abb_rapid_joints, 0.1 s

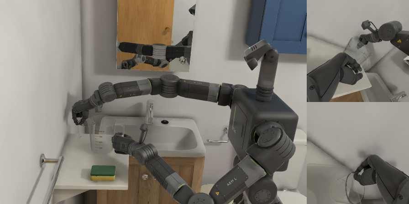R joints 93 19 -94 43 -123 55 -144, 751 -239 89, 15 -23 -96, 98 -5 17, 0, tips 15 41 124, 17 54 125, 6 45 63, -10 43 56, -22 41 51. L joints 46 13 -51 88 -129 27 -109, 543 -136 81, -4 -97 -24, -100 5 -5, 4, tips 15 -37 124, 21 -56 126, 5 -57 125, -13 -55 121, -28 -52 109. Torso joints 342. Camera 523 1219 808, -7 -92 -38, -100 5 6
T_ROB_R: MoveAbsJ [93.3,18.6,-94.2,42.9,-122.5,55.2,-144.2], vmax, fine, tool0;
T_ROB_R: g_MoveTo 0.0;
T_ROB_R: Set_thumb [15.4,41.0,124.0];
T_ROB_R: Set_index [16.5,54.1,125.4];
T_ROB_R: Set_middle [6.2,45.0,62.9];
T_ROB_R: Set_ring [-10.4,42.8,55.9];
T_ROB_R: Set_little [-21.8,41.3,51.0];
T_ROB_L: MoveAbsJ [45.7,13.1,-50.6,87.9,-129.5,26.9,-108.7], vmax, fine, tool0;
T_ROB_L: g_MoveTo 4.2;
T_ROB_L: Set_thumb [15.5,-37.0,124.4];
T_ROB_L: Set_index [21.4,-55.8,125.6];
T_ROB_L: Set_middle [4.6,-56.5,125.1];
T_ROB_L: Set_ring [-12.6,-54.9,121.4];
T_ROB_L: Set_little [-27.6,-52.2,109.3];
Set_torso [341.6];

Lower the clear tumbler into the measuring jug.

T_ROB_R: MoveAbsJ [93.3,18.6,-94.2,43.0,-122.5,55.2,-144.2], vmax, fine, tool0;
T_ROB_R: g_MoveTo 0.5;
T_ROB_R: Set_thumb [17.0,51.2,120.2];
T_ROB_R: Set_index [18.3,43.1,121.4];
T_ROB_R: Set_middle [6.2,45.0,62.7];
T_ROB_R: Set_ring [-10.6,43.1,55.6];
T_ROB_R: Set_little [-21.4,41.3,51.0];
T_ROB_L: MoveAbsJ [43.3,11.8,-48.2,89.5,-135.6,28.9,-105.4], vmax, fine, tool0;
T_ROB_L: g_MoveTo 0.0;
T_ROB_L: Set_thumb [18.4,-65.6,111.5];
T_ROB_L: Set_index [19.9,-39.8,118.5];
T_ROB_L: Set_middle [4.8,-49.8,121.8];
T_ROB_L: Set_ring [-12.6,-51.2,120.4];
T_ROB_L: Set_little [-27.4,-52.9,109.3];
